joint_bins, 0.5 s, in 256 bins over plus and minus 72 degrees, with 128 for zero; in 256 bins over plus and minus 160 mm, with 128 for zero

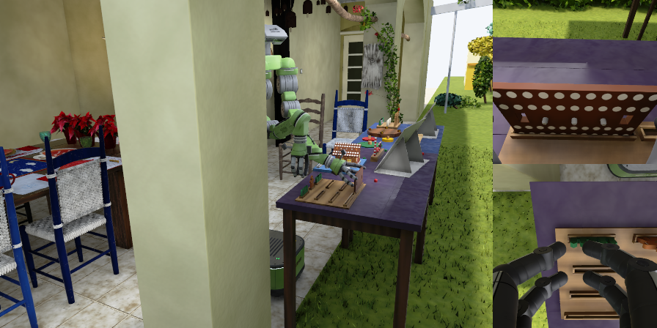R joints 37 -19 83 50 118 151 -10, 405 -446 926, 0 0 -100, 0 100 0, 16, tips 18 -16 146, 18 16 147, -18 16 147, -18 -16 146. L joints -53 29 23 26 93 59 -18, 633 -228 871, 93 -2 -37, -2 -100 0, 126, tips 18 90 136, 18 -93 134, -18 -93 134, -18 93 134. Torso joints 701. Base. Camera 972 -2005 1447, -46 84 -27, 88 47 -4

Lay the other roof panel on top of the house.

128 128 128 128 128 128 128 33 128 128 128 128 128 128 128 128 128 128 128 128 129 130 126 127 127 126 130 255 128 122 132 128 134 132 128 134 132 128 122 132 128 128 128 128
